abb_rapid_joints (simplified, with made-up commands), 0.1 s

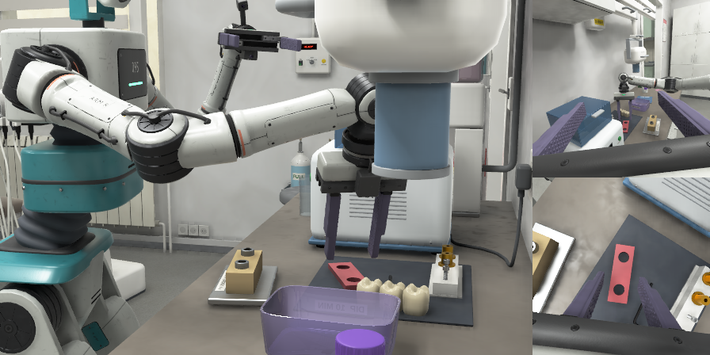R joints 67 37 -49 61 -99 102 -84, 561 -274 898, -8 33 -94, 98 22 -1, 60. L joints 30 40 20 125 -67 78 -13, 394 174 1230, 35 -93 -7, -93 -35 7, 128. Torso joints 344. Base. Camera 512 -1358 1203, -8 98 -17, 100 8 -1
T_ROB_R: MoveAbsJ [67.5,36.9,-49.3,61.4,-99.1,102.2,-83.7], v10, fine, tool0;
T_ROB_R: g_MoveTo 60.3;
T_ROB_L: MoveAbsJ [29.7,40.1,20.4,124.7,-67.4,78.4,-13.3], v10, fine, tool0;
T_ROB_L: g_MoveTo 128.0;
Set_torso [343.8];
Set_base [0.0,0.0,0.0];

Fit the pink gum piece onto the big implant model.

T_ROB_R: MoveAbsJ [66.7,37.0,-49.3,61.9,-99.2,101.5,-83.5], v40, fine, tool0;
